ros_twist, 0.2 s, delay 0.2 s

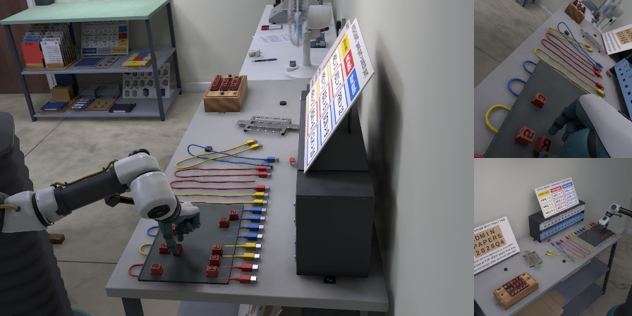R 460 -412 878, 0 0 -100, 58 82 0, 14, tips 15 27 124, 15 67 126, 6 44 74, -10 40 66, -21 39 60. Base. Camera 301 -1298 1570, 30 83 -48, 93 -37 -7

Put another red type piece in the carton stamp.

twist: {linear: {x: -0.001, y: -0.002, z: 0.000}, angular: {x: 0.00, y: 0.00, z: 0.00}}
gripper: {position: 0.014}
thumb: {thumb_x: 0.000, thumb_y: 0.000, thumb_z: 0.000}
index: {index_x: 0.000, index_y: 0.000, index_z: 0.000}
middle: {middle_x: 0.000, middle_y: 0.000, middle_z: 0.000}
ring: {ring_x: 0.000, ring_y: 0.000, ring_z: 0.000}
little: {little_x: 0.000, little_y: 0.000, little_z: 0.000}
cmd_vel: {linear: {x: 0.000, y: 0.000}, angular: {z: 0.00}}
